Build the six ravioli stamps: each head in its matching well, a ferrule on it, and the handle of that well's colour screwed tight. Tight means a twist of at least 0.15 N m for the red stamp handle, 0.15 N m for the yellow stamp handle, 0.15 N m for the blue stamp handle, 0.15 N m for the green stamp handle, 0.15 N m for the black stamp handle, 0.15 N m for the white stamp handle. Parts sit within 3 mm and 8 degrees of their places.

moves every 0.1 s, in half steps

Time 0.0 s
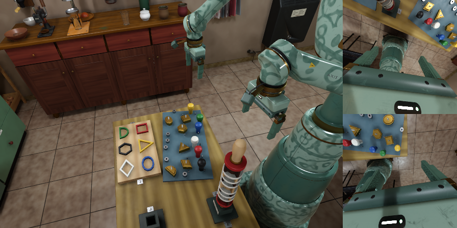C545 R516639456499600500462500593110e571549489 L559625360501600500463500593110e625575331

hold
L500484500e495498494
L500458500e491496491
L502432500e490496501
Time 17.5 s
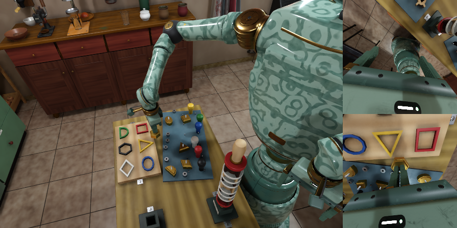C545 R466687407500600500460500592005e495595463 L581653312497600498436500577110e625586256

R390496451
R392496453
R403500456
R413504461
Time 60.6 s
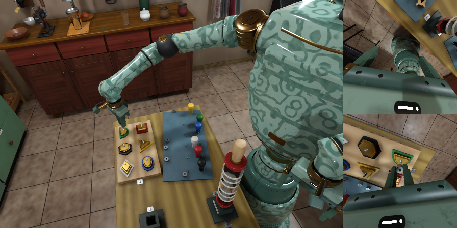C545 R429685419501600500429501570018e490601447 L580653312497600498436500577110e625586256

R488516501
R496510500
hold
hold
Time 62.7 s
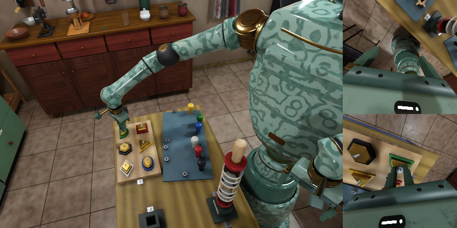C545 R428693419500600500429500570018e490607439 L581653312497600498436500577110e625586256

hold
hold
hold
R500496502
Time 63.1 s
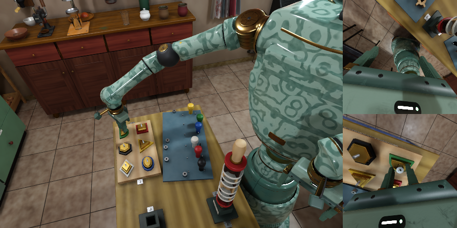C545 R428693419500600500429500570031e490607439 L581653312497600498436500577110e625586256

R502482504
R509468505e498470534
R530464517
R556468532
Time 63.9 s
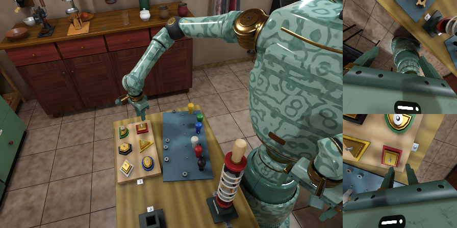C545 R453688433499600500434500575031e498593469 L581653312497600498436500577110e625586256

R605512561500514498500
R605512563500514500500
R605512561500514500500
R603512559500514498500
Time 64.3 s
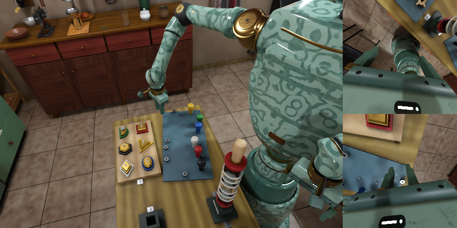C545 R476691446499600500443500582031e509584483 L581653312497600498436500577110e625586256

R592514552500510498500
R575516544
R550522531
R528524517
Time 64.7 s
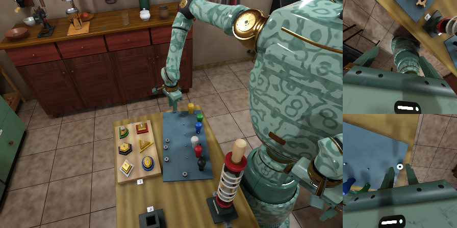C545 R491695455500600499445500584031e514579487 L581653312497600498436500577110e625586256

R513514507
hold
R500500500
hold
R500502500
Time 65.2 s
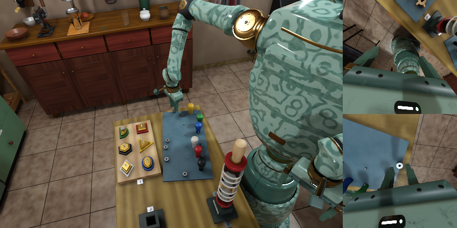C545 R491696455500600500445500584031e513580487 L581653312497600498436500577110e625586256

R500510498
R500520498
R500524500
R500522500
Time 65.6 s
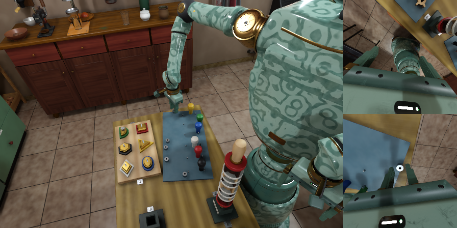C545 R491700455500600500445500584031e512582485 L581653312497600498436500577110e625586256

R500514500
hold
hold
R500498500500500500469
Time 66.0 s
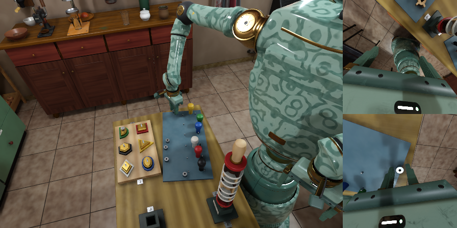C545 R491702455500600500445500584031e511584485 L581653312497600498436500577110e625586256

hold
hold
hold
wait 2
R500486500
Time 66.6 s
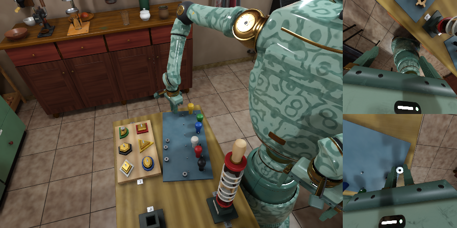C545 R491702455500600500445500584018e511584485 L581653312497600498436500577110e625586256

R498470498
R487456489
R469452475
R447460457
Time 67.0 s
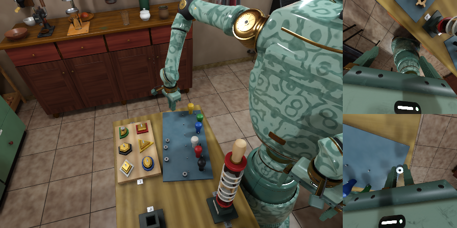C545 R488693452500600500445500584018e513580487 L581653312497600498436500577110e625586256

R428474443
R417480435
R414480433
R414478433
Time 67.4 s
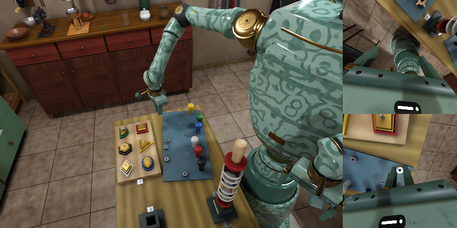C545 R470688439501600500445500584018e506586480 L581653312497600498436500577110e625586256

R417478435e458526448
R425484442
R436490451
R458506468
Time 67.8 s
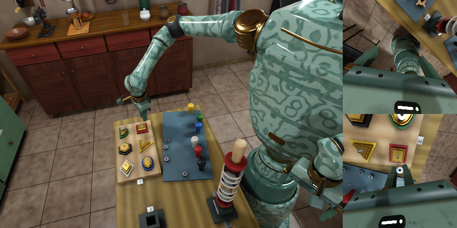C545 R453685426501600500445500584018e498592469 L580653312497600498436500577110e625586256

R478516484
R493514495
R500508500
hold
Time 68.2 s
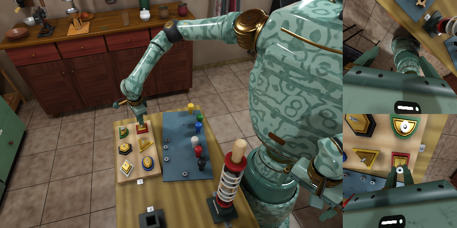C545 R450687424500600500445500584018e496594465 L581653312497600498436500577110e625586256

hold
hold
R500502500
R502506500
R502510500
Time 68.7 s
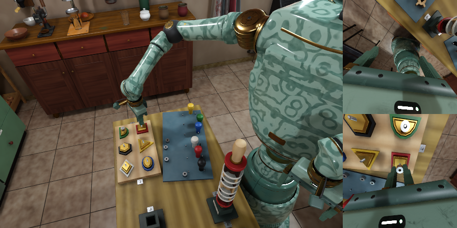C545 R450688424500600500445500584018e496595465 L581653312497600498436500577110e625586256

R500512502
hold
hold
hold
